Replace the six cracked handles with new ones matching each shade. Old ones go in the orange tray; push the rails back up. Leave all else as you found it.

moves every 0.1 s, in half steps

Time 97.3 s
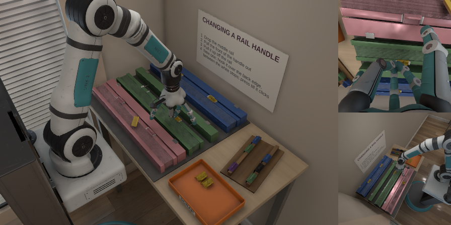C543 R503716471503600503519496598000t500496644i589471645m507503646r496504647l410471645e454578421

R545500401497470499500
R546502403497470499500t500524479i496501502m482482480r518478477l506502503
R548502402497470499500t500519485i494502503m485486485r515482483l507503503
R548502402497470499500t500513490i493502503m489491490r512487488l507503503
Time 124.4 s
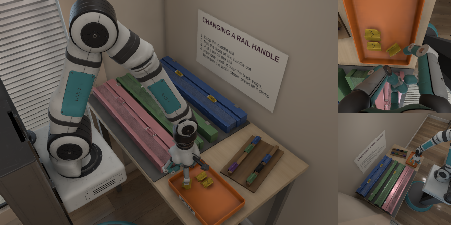C543 R511725409500600499403500524039t500528600i543486647m516522609r484522609l463488646e460575399

R500486500
Rt500500502
Rt500500501
hold
Rt500500499
Rt500499500
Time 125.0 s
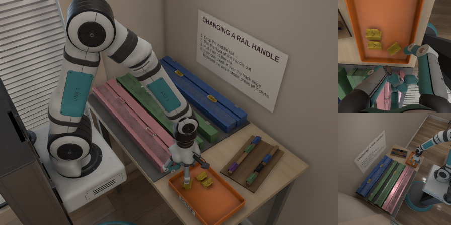C543 R511724409500600499403500524039t500528601i543486647m516522609r484522609l463488646e458575398

Rt500491516i510497502m502503511r498503511l489496503
Rt500460543i529491502m512516531r488516531l465489503
Rt500413549i556482491m527537537r473537537l439481492
Rt500395529i553483486m532545526r468545526l443482485
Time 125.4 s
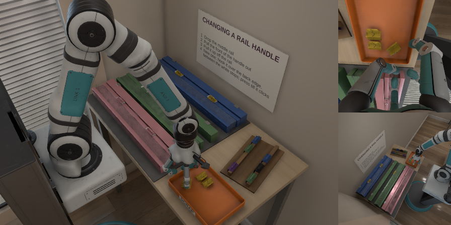C543 R511724409500600499403500524051t500491642i570478649m527537638r473537638l432478650e458575398

Rt500421505i540487482m523532509r477532509l462488484
Rt500460494m511515500r489515500l482494489
Rt500487495i511496491m505507498r495507498l491497493
Ri506498496l494498495
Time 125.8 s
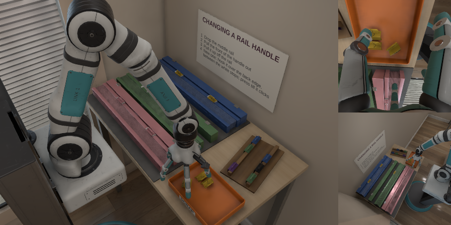C543 R511724409500600499403500524157t500412648i609465632m551569647r450570647l393466634e458575398

Rt500498499i504499497l495498496
R501498497t500504500m499499500r501499500l496498497
R512494497501504502500t500508500m497495500r503495500l497499498
R527490497501508502500t500511500m495493500r505492500
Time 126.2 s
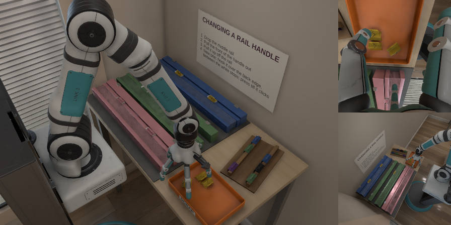C543 R511724409500600499403500524158t500413647i613464629m552571647r449571647l388463629e459575398

R540490500500508500500t500511500m494492500r506491500
R549490499500510500500t500508500m494492500r506491500
R554492498503512501500t500506500m493491500r506492500
R554494498503512501500t500504500m493491500r507491500
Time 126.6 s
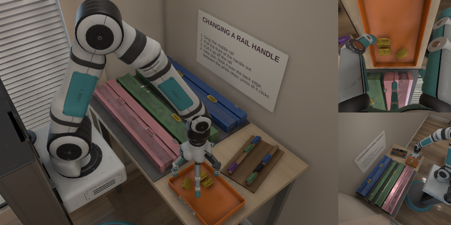C543 R522722409499600500405499532131t500426647i613464630m544560647r457559647l387463629e463577398

R555496500500510500500t500505500m493491500r507491500
R554496498500510500500t500506500m494491500r507491500
R554496498500510500500t500507500m494491500r507491500
R554496498501512502500t500508500m493491500r507491500
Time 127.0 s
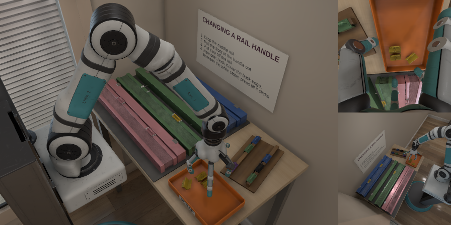C543 R534721409498600501408498539109t500433647i613464630m536549647r465549647l387463629e470580399

R554498498501512502500t500508500m493491500r507490500
R554498498500510500500t500508500m493490500r507490500
R552498499500510500500t500508500m493490500r507490500
R552500499502512499500t500508500m493490500r507490500
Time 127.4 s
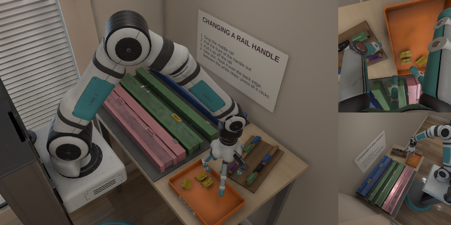C543 R546721410497600501412497547084t500443647i613464630m528538647r473537647l387463629e478585399

R552502499502512499500t500510500m493490500r507490500
R554500498500510500500t500510500m493490500r507490500
R555500500501510502500t500511500m493490500r507490500
R552502499501512502500t500511500m493490500r507491500
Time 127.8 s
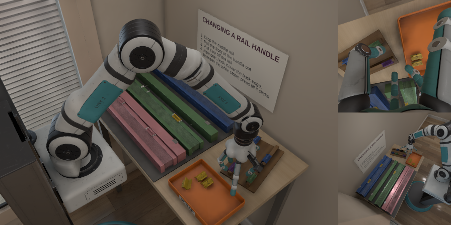C543 R556721410497600502415496553061t500453647i613464630m521528647r480527647l387463629e485591399

R552504499500510500500t500511500m496495500r504495500
R552506499500510500500t500511499m497496499r503496499
R548506500500512500500t500511499
R540508500500512500500t500504499
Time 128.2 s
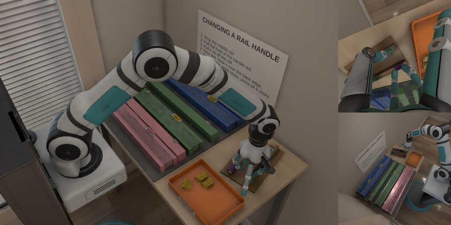C543 R569723410496600503421495561038t500469646i613464630m515521647r485520647l387463629e492597399

R529506500502508499500t500503498i499500501m497496498r503496498l501500501
R518504498502506499500t500500501i500500499m499499500r500500501l501500500
R508502497t500503501r500501501
R502500499m501501501l499500499
